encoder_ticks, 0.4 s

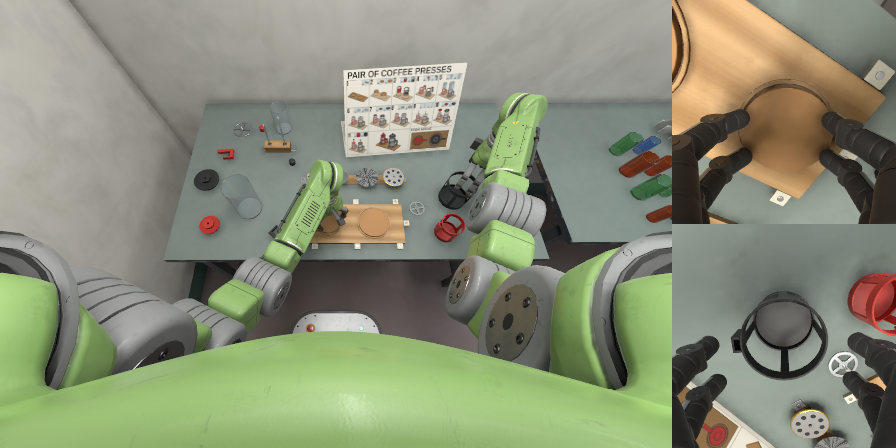R joints 26 25 42 25 144 112 -29, 575 -432 148, 0 1 -100, -84 54 0, 105, tips 18 -61 147, 18 60 146, -18 60 146, -18 -60 146. L joints -24 1 29 61 144 112 107, 471 25 38, -1 0 -100, -50 87 0, 58, tips 19 38 146, 18 -36 147, -18 -36 146, -18 40 147. Torso joints 827. Base. Head 0 66. Camera 93 -2 850, 40 0 -91, 0 -100 0
2338,2330,2524,2337,3682,3326,1716,105,18,-61,147,18,60,146,-18,60,146,-18,-60,146,1778,2062,2376,2747,3681,3322,3268,58,19,38,146,18,-36,147,-18,-36,146,-18,40,147,827,0,0,2048,2048,2799

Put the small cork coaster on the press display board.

2338,2331,2524,2336,3682,3326,1715,105,18,-61,146,18,60,146,-18,60,146,-18,-60,146,1777,2069,2362,2741,3692,3300,3280,43,18,34,146,18,-23,145,-18,-24,144,-18,23,144,827,0,0,2048,2048,2798
